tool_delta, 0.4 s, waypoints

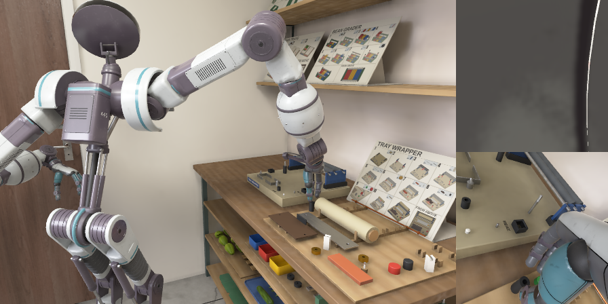R 333 496 1258, 0 100 0, 47 0 88, 32, tips 21 32 153, 30 84 155, 6 84 154. L -773 553 1471, 17 89 -43, -98 19 2, 93, tips 21 -1 153, 30 -115 154, 6 -115 154. Base. Camera 1397, -1 24 97, 100 2 0

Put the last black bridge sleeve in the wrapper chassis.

R503499532500500500501t500500500i500500500m500500500 L500500500500500500501t500500500i500500500m500500500 B500500500
